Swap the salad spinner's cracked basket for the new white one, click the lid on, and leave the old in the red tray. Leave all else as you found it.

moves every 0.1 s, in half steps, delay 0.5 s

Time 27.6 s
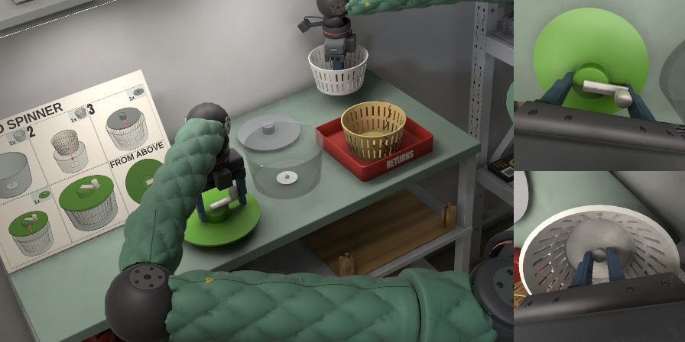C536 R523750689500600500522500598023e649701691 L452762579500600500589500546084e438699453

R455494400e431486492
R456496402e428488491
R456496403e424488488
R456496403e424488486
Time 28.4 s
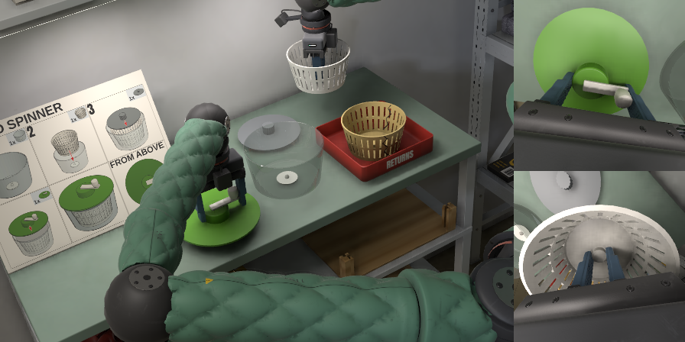C536 R508736658500600500522500598023e631690687 L452762579500600500589500546084e438699453

R456496403e417490472
R457496405e415490468
R463496418e425494470
R470498428e436498474
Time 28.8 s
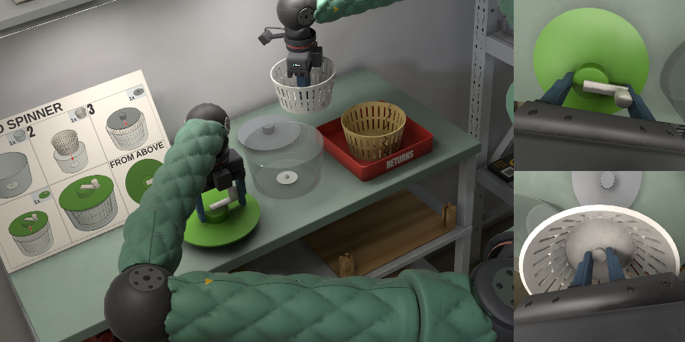C536 R498736638500600500522500598023e616686683 L451762578500600500589500546084e438699453

R483498453e454502481
R495496480
hold
hold
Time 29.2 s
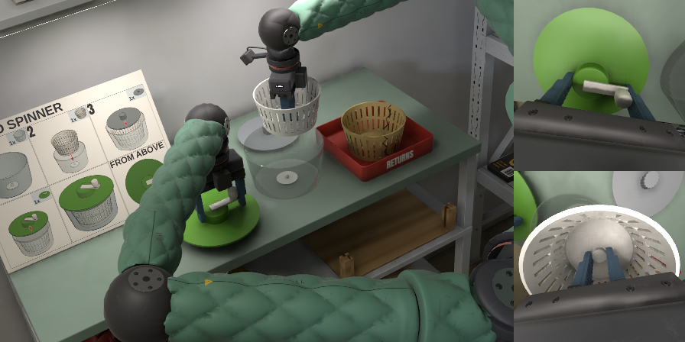C536 R488736618500600500522500598023e601682676 L451762578500600500589500546084e438699453

hold
hold
hold
R505496502
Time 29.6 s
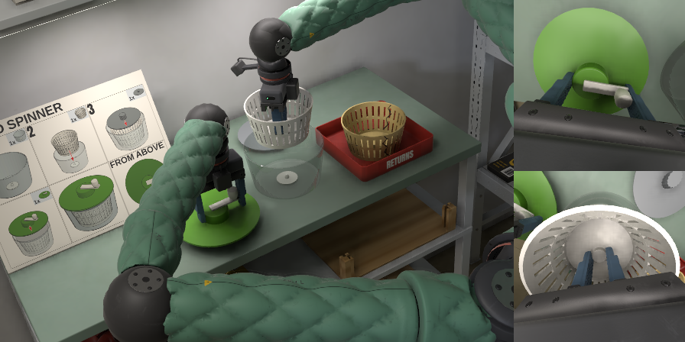C536 R486736612500600500522500598023e596681674 L451762578500600500589500546084e438699453

hold
hold
hold
hold
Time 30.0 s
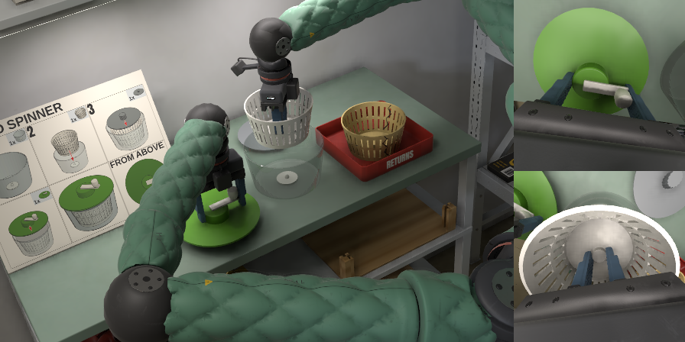C536 R486736612500600500522500598023e596681674 L451762578500600500589500546084e438699453

R503530501
R503564501500498500500
R503592501e482550513
R503598501e481550511
R504586500e482546508
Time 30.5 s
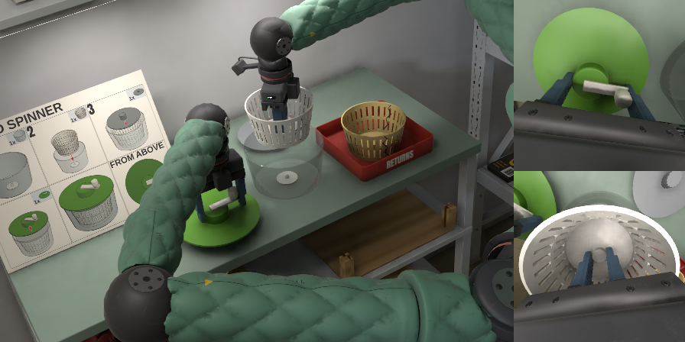C536 R486736612500600500522500598023e596681674 L451762578500600500589500546084e438699453

R504568498e484544507
R502542499e486532504
R503528501e487524501
R504520500e489518500
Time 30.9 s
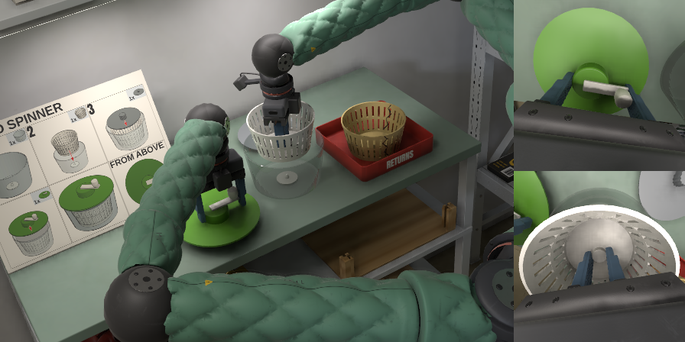C536 R486751612500600500521500598023e594689677 L451762578500600500589500546084e438699453

R504516498
R502510499
hold
hold
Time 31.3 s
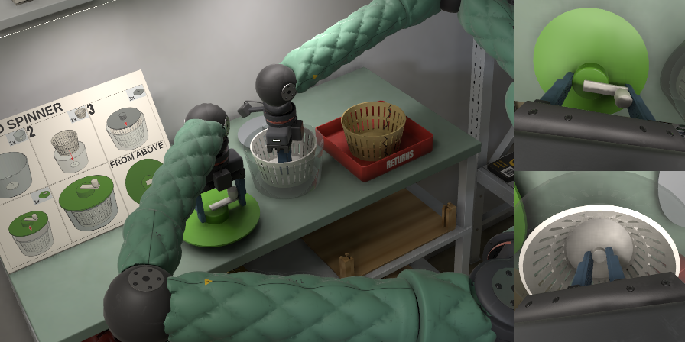C536 R486764612500600500521500598023e593694678 L451762578500600500589500546084e438699453

R503498501
hold
hold
hold
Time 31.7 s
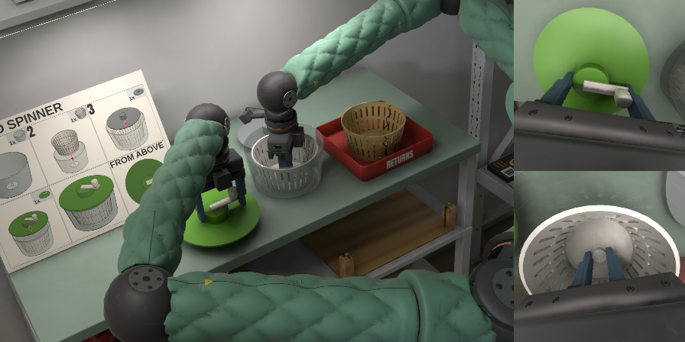C536 R486767612500600500521500598023e593695678 L451762578500600500589500546084e438699453

hold
hold
hold
hold
R503496501500500500535
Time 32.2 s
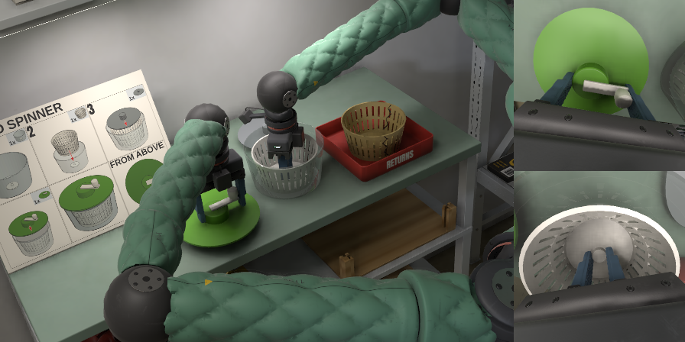C536 R486767612500600500521500598023e593695678 L451762578500600500589500546084e438699453

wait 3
R504498498
hold
R502492499
R502468499
R502442499
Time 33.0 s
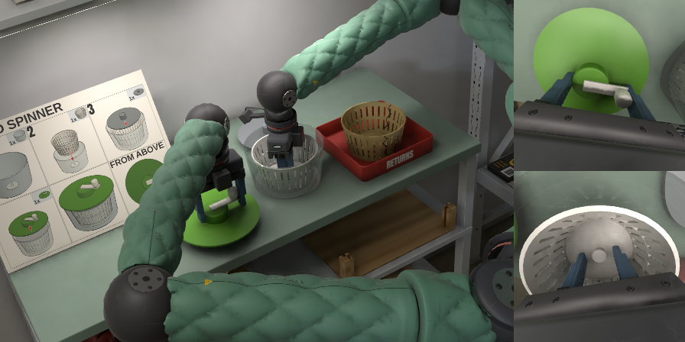C536 R486767612500600500521500598058e593695678 L451762578500600500589500546084e438699453

R503416501
R501400508e504464489
R497404528e509466491
R492418550e512480497
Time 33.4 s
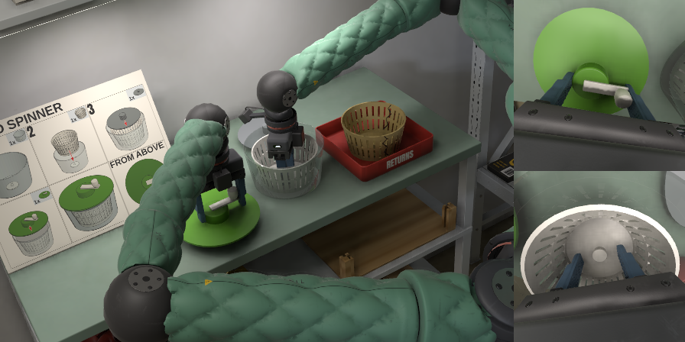C536 R486765612500600500521500598058e593694678 L451762578500600500589500546084e438699453

R489450577e511500504
R484476595e509514509
R482492602e505522511
R482498602e502524510
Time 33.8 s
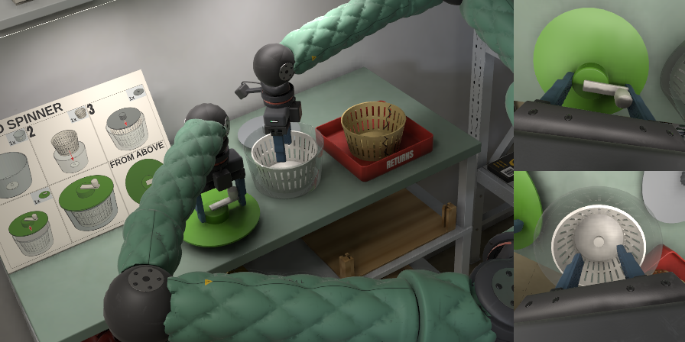C536 R486746615500600500521500598058e596686676 L451762578500600500589500546084e438699453

R483502604e500524509
R483510598
R485534584
R488558567
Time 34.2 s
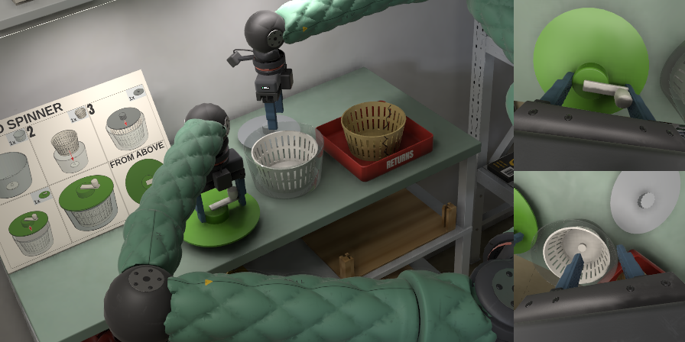C536 R482739633500600499521500598058e600686678 L451762578500600500589500546084e438699453

R494566540
R500556515
R503528503
hold
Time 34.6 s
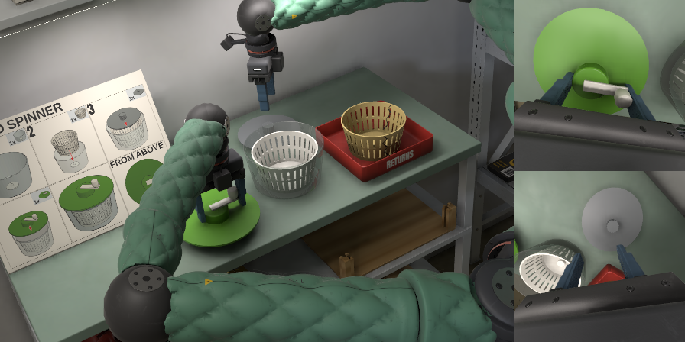C536 R478743653500600499521500598058e602691680 L451762578500600500589500546084e438699453

R502496499
hold
R502504499e485504496
R503528501
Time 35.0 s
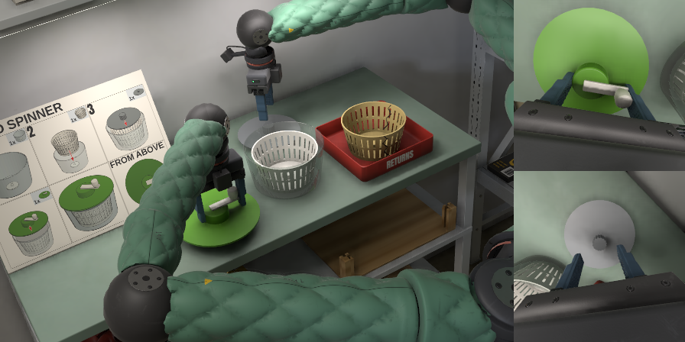C536 R477755659500600500521500598058e602697682 L451762578500600500589500546084e438699453

R503548501500502500500
R503554501
R502544499
R504526498
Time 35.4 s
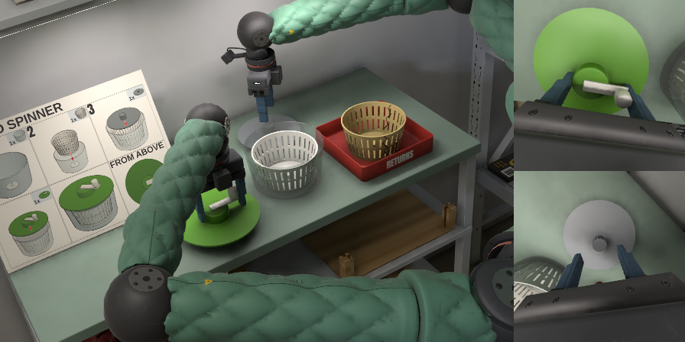C536 R477755659500600500521500598058e602697682 L451762578500600500589500546084e438699453

R504506498
hold
hold
R503498501500500500460
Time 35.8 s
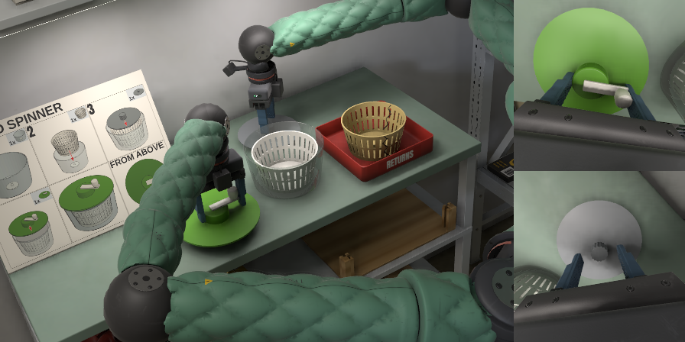C536 R476766659500600500522500598058e601702683 L451762578500600500589500546084e438699453

R503498501500500500460
R503496501500500500460
R502496499500500500460
R502496499500500500473
hold
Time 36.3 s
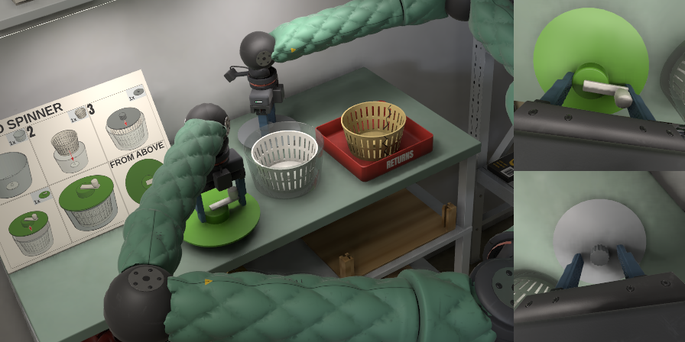C536 R477767659500600500522500598058e601702683 L451762578500600500589500546084e438699453

R503490501
R502462499
R502430499e491472489
R504402498
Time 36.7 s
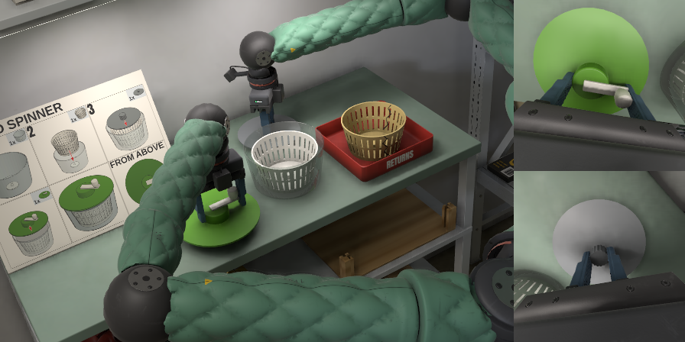C536 R477767659501600500522500598026e601702683 L451762578500600500589500546084e438699453

R505388496
R506394480
R510408458e488464483
R515444427e487474486
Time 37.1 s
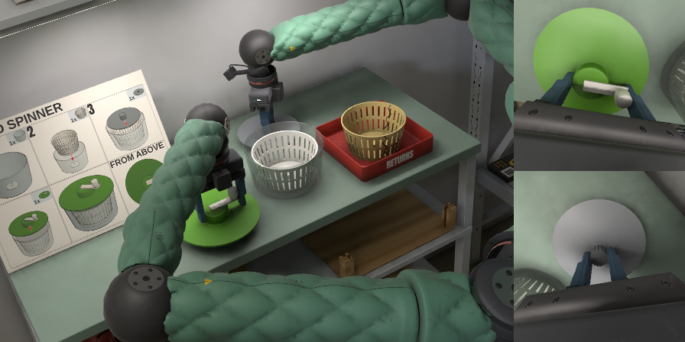C536 R476762659501600500522500598026e601699682 L451762578500600500589500546084e438699453

R522472402501498502500e486482489
R525496390e482492490
R527496389e479490488
R526498392e475494487
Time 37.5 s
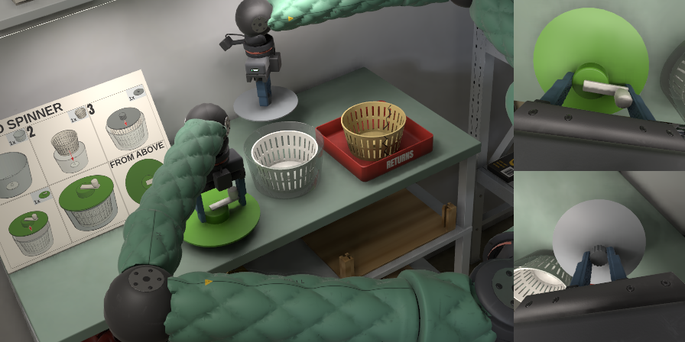C536 R477741656500600500522500598026e602689680 L451762578500600500589500546084e438699453

R525498394e469494485
R521498410e470498487
R517496431e475496487
R512498464
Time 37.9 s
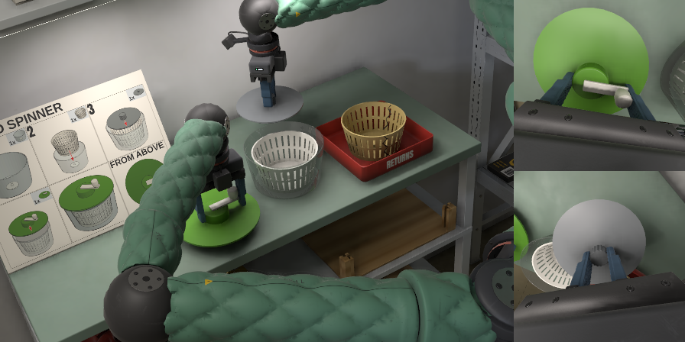C536 R481736636500600501521499598026e601684677 L451762578500600500589500546084e438699453

R506498489
hold
hold
R502522499499500498500
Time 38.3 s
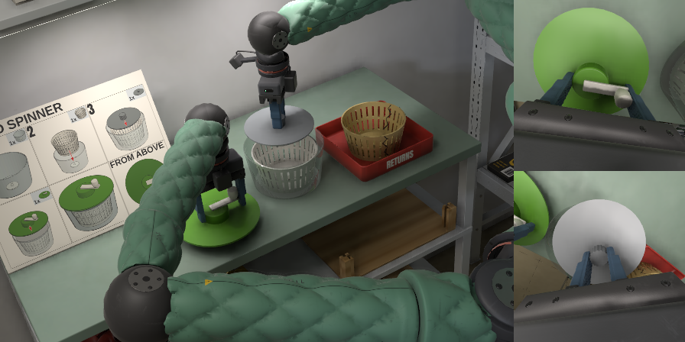C536 R486736615500600501521499598026e597681674 L451762578500600500589500546084e438699453

R502544499
R503548501
R503532501
R504524500
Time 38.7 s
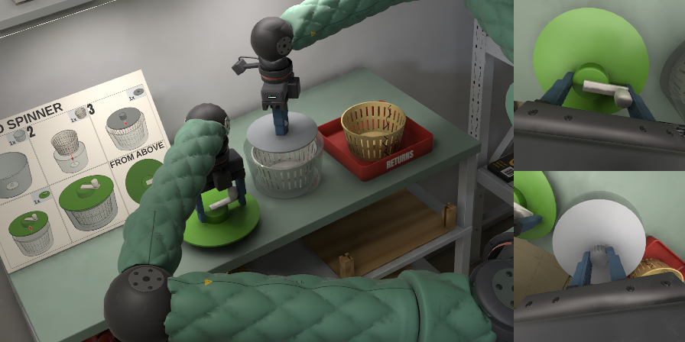C536 R486736612500600500521500598026e597681674 L451762578500600500589500546084e438699453

R504518500e492514501
hold
hold
hold
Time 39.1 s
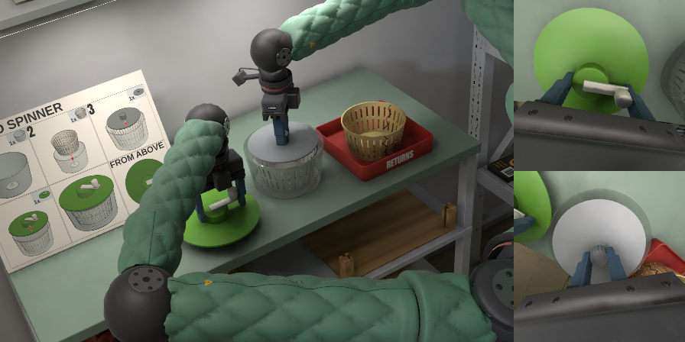C536 R486744612501600500521500598026e595685676 L451762578500600500589500546084e438699453

R502502499498500501531
hold
hold
hold
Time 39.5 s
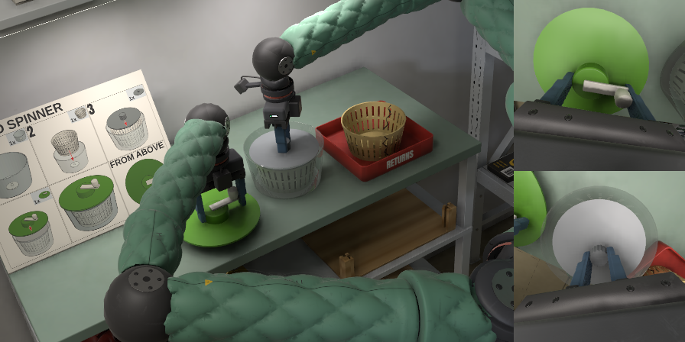C536 R486747612501600500521500598026e595686676 L451762578500600500589500546084e438699453

hold
hold
R504490500 L503490501
R505468502 L503466501
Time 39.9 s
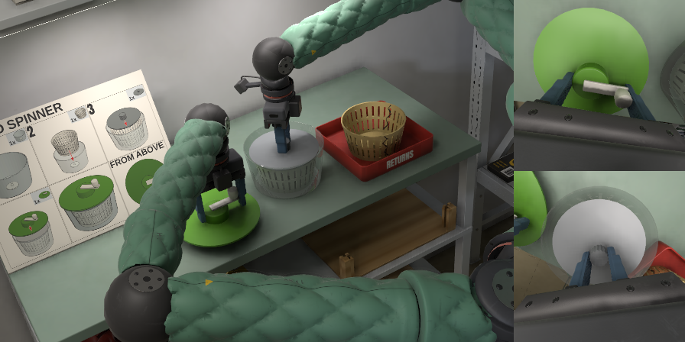C536 R486748612500600499521500598050e595686676 L451762578500600500589500546084e438699453

R512446503 L503438501
R539440509 L504412498e507470510
R566448516 L507402501e509462511
R588466524e572494523 L520400515e510460526
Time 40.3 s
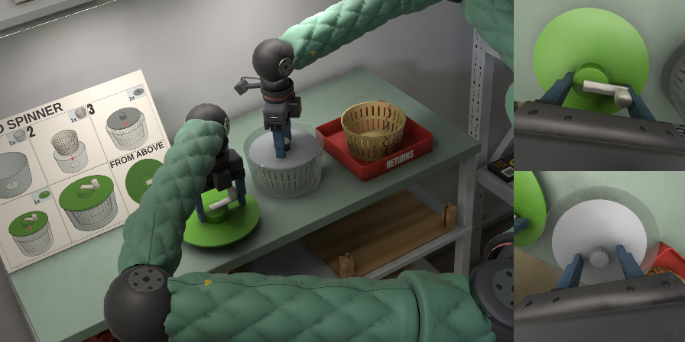C536 R486748612500600499521501598057e595686676 L451762578500600500589500546084e438699453

R596480527e577502525 L534414531e507464545
R598486528e582510527 L552440547e507468565
R598488528e583514524 L567468562e506476581
R597488526e584516521 L577488568e507482589
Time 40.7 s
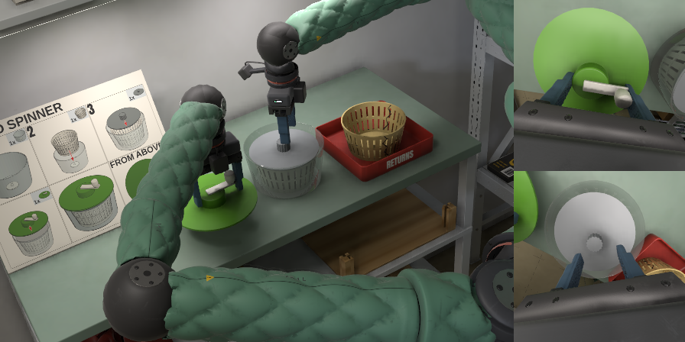C536 R494737614500600499521501598057e603682678 L451746578500600500589500546084e440692453

R598486524e587516518 L578494570501500502500e509484593
R596486523e586518516 L579496568e511488594
R591486523e583520513 L576496567e514490595
R579488519 L576498567500500500500e517490596
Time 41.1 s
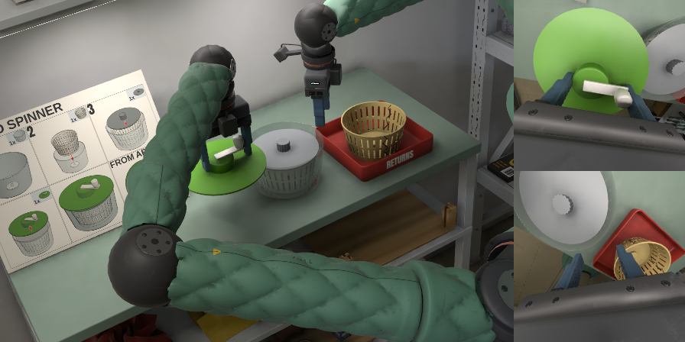C536 R514734620500600499521501598057e623682683 L461733588500600500589500546084e442685463

R561492514 L572498562e521490589
R533494505 L551508545
L531518525
R498496495 L512514508
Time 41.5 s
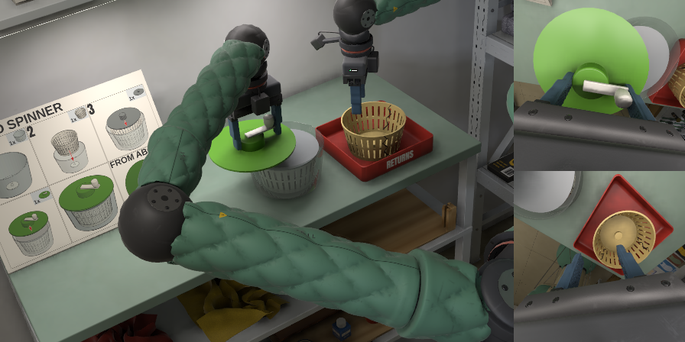C536 R534732625500600499521501598057e644685686 L478733603499600499589501546084e445680481

hold
hold
hold
L502496499
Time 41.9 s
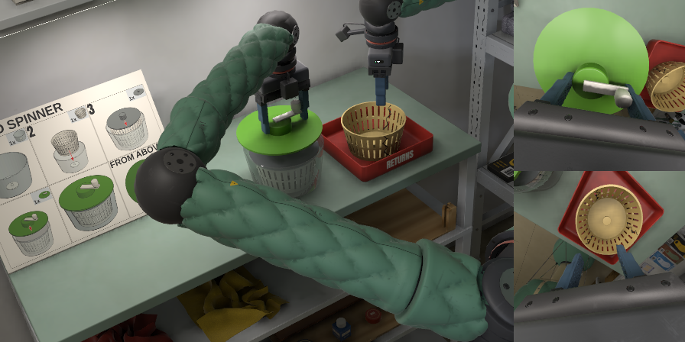C536 R542731628500600499521501598057e652687687 L489735614499600499589502546084e448678494

hold
R498498496 L498498496
R498496495 L497498493
R498496495
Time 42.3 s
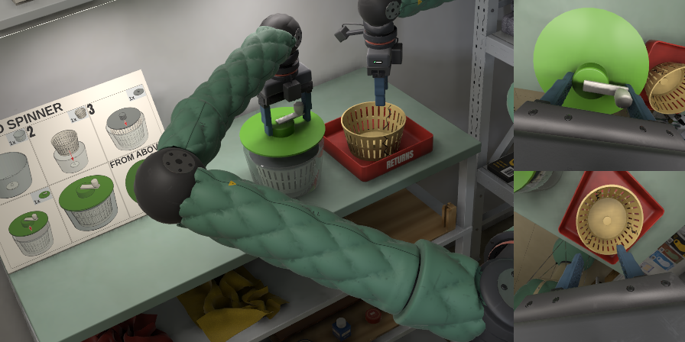C536 R542731628500600499521501598057e652687687 L490736614499600499589501546084e448679495

L498496496
hold
L501496497
L501502497
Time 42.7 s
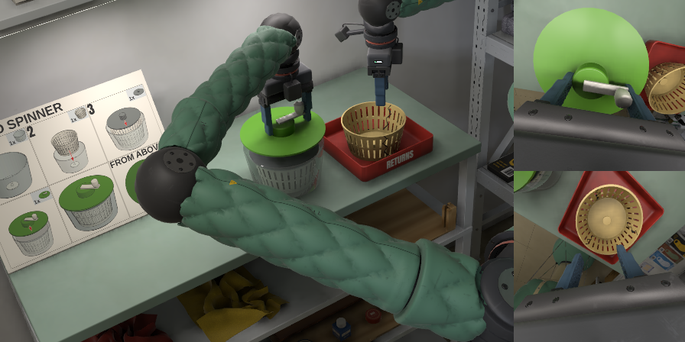C536 R542731628500600499521501598057e652687687 L490736614499600499589501546084e448679495

L500518496
L500532496
L500530496
L501520497
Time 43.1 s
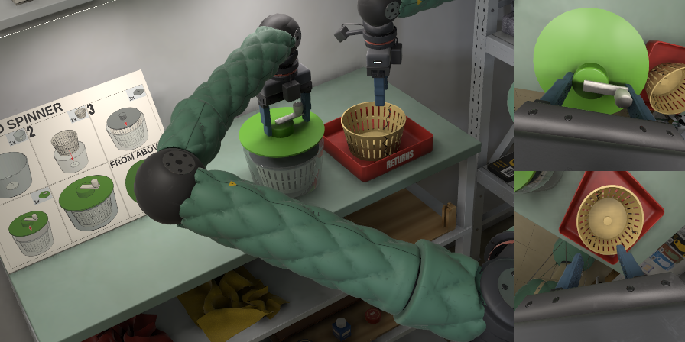C536 R542731628500600499521501598057e652687687 L489736614499600499589501546084e448679495

L501516497
L501514497
L501518497e499510512
L501522497
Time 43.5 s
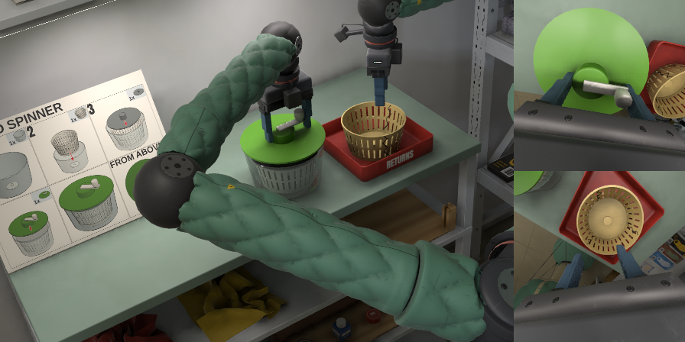C536 R541731627500600499521501598057e652687687 L489742614499600499589501546084e446682495

L501522497
hold
hold
L501512497501500497500
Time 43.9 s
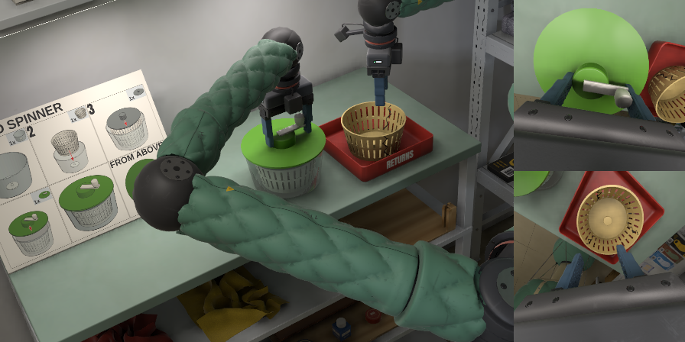C536 R542731627500600499521501598057e652687687 L489743614498600500589502546084e446682496

L501502497501500502500
L501494497
L501488497
hold
hold
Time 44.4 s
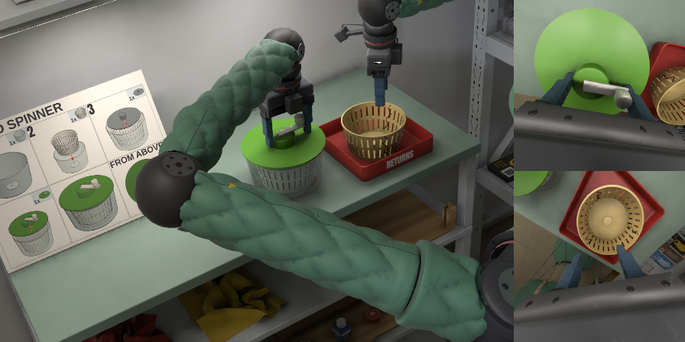C536 R542731627500600499521501598057e652687687 L489744614497600499589503546083e447682496

L500492496
hold
hold
L504498498
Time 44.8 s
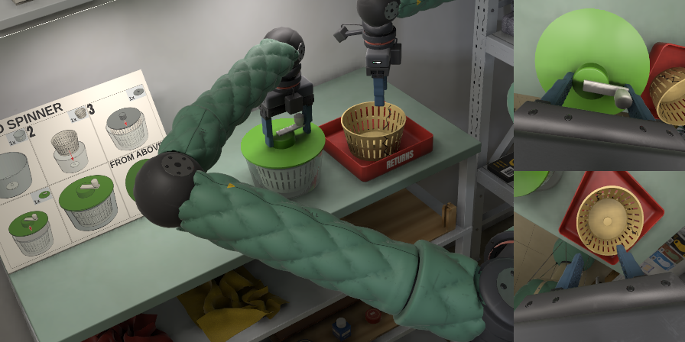C536 R541731628500600499521501598057e652687687 L489743614496600499589504546083e447681496

L506500499
L505500498
L503500497
L503500497
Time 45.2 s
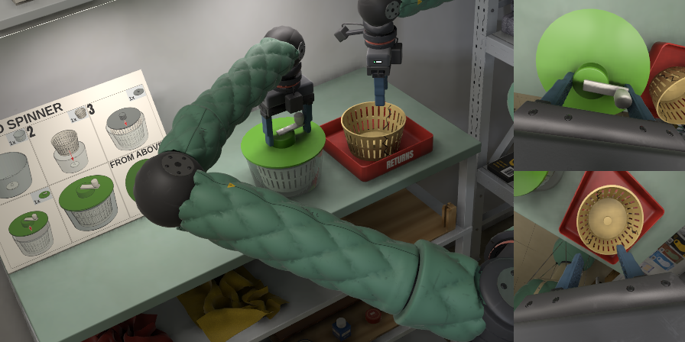C536 R542731627500600499521501598057e652687687 L489743614496600499589504546083e447681496

L501500497503498497500
hold
hold
L501496497500500500500
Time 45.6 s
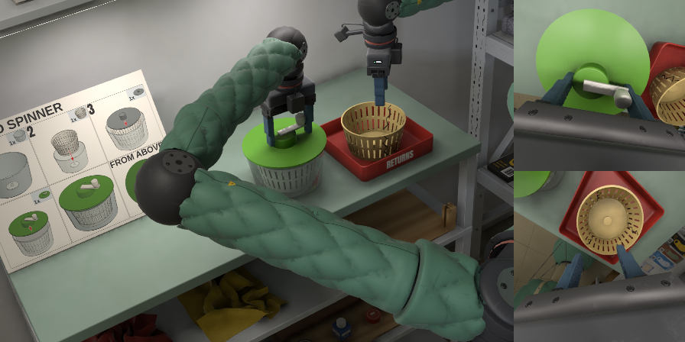C536 R542731627500600499521501598057e652687687 L490743614495600499589505546083e447681496

hold
hold
L500496496502500499500
L500496496502500499518
hold
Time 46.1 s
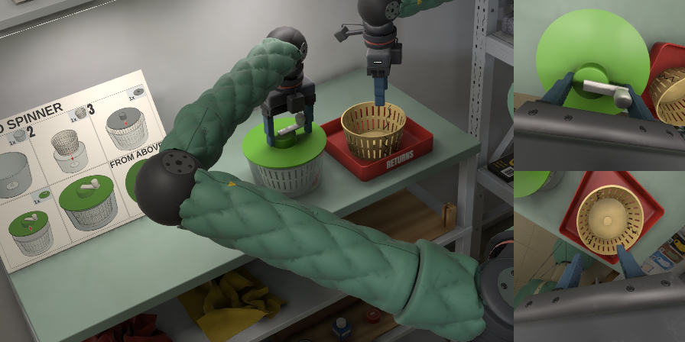C536 R542731627500600499521501598057e652687687 L490743614495600499588505547083e447681497

L501498497500500500500
hold
L501496497
L501474497501500497500
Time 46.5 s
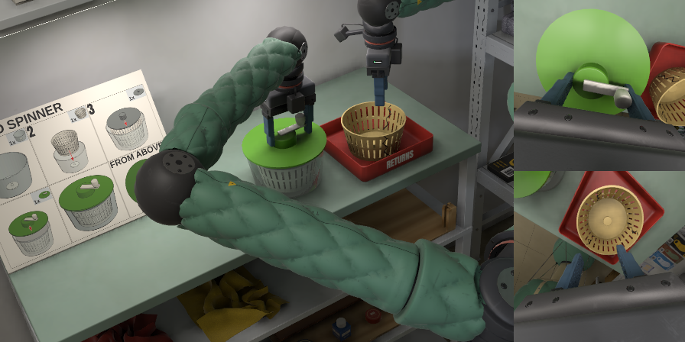C536 R542731627500600499521501598057e652687687 L490743614495600499588505547083e447681496

L501444497
L502420484e509474491
L503410468e509466476
L502432436
